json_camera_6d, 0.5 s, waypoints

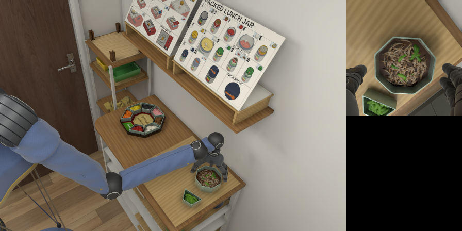R 189 304 1547, -3 72 70, 98 17 -13, 150, tips 0 -87 177, 15 85 179, -15 85 179. Base. Camera 1369, 4 -72 -69
{"arm": {"position": [0.189, 0.304, 1.547], "rotation": [0.211, -0.675, 0.707, 0.977, 0.170, -0.130], "gripper": 0.150, "thumb": [0.000, -0.087, 0.177], "index": [0.015, 0.085, 0.179], "middle": [-0.015, 0.085, 0.179]}, "base": [0.000, 0.000, 0.000]}

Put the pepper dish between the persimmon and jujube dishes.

{"arm": {"position": [0.189, 0.298, 1.541], "rotation": [0.211, -0.674, 0.708, 0.977, 0.171, -0.129], "gripper": 0.150, "thumb": [0.000, -0.087, 0.177], "index": [0.015, 0.085, 0.179], "middle": [-0.015, 0.085, 0.178]}, "base": [0.000, 0.000, 0.000]}
